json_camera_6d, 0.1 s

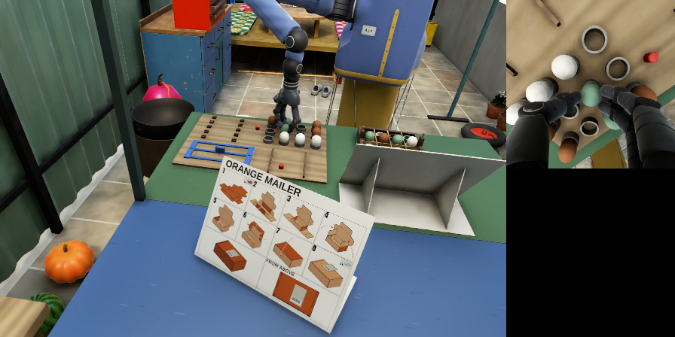R 147 -190 1507, -3 81 58, -57 -49 66, 30, tips 0 -28 177, 15 26 178, -15 24 178. Base. Camera 1604, 3 -81 -59
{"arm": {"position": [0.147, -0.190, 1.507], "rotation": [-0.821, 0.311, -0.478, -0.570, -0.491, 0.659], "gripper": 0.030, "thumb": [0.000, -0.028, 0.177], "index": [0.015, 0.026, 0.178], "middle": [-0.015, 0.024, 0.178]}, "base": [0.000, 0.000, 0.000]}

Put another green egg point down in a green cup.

{"arm": {"position": [0.148, -0.190, 1.507], "rotation": [-0.821, 0.311, -0.478, -0.570, -0.491, 0.659], "gripper": 0.014, "thumb": [0.000, -0.016, 0.174], "index": [0.015, 0.017, 0.177], "middle": [-0.015, 0.019, 0.176]}, "base": [0.000, 0.000, 0.000]}
